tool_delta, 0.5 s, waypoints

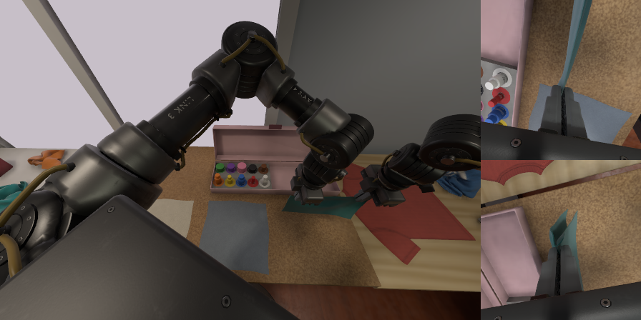R 398 475 273, 0 99 15, -3 15 -99, 2. L 194 476 277, 1 99 15, -2 15 -99, 2. Base. Head 30 47. Camera 1461, 0 73 68, 100 0 0

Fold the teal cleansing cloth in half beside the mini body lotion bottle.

R498435500513501500498 L498435500512500500502 B500500500 E500501
